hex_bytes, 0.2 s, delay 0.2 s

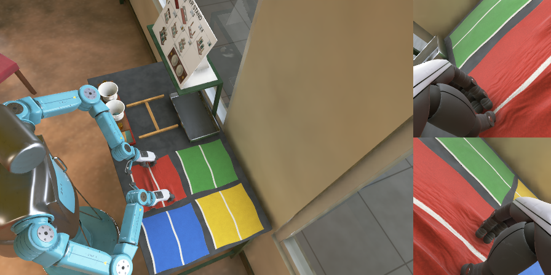R -58 1484 500, 2 100 0, 92 -2 39, 44, tips 15 18 124, 21 76 126, 4 78 126. L -135 1486 681, 1 100 1, -92 1 -39, 7, tips 16 -40 121, 21 -58 124, 4 -64 125. Base. Camera 1500, 9 86 50, 99 -10 0

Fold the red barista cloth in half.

800800800800800800C698139117CB8007767E080479C7E58067FB80F800800800FFF80C7937D87F38467EA80082E7F5800800800
